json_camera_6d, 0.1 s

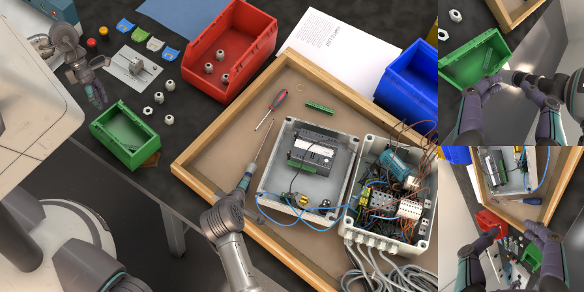R 49 90 1201, 25 -26 93, -38 86 34, 31, tips 0 -21 96, 8 21 97, -8 21 97. L -273 -99 1340, 38 82 43, 2 46 -89, 23, tips 0 17 96, 8 -17 97, -8 -17 97. Camera 1334, 1 -46 -89
{"right": {"position": [0.049, 0.090, 1.201], "rotation": [0.893, 0.435, -0.116, -0.375, 0.861, 0.342], "gripper": 0.031, "thumb": [0.000, -0.021, 0.096], "index": [0.008, 0.021, 0.097], "middle": [-0.008, 0.021, 0.097]}, "left": {"position": [-0.273, -0.099, 1.340], "rotation": [0.924, -0.347, -0.161, 0.017, 0.458, -0.889], "gripper": 0.023, "thumb": [0.000, 0.017, 0.096], "index": [0.008, -0.017, 0.097], "middle": [-0.008, -0.017, 0.097]}}

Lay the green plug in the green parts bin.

{"done": true}
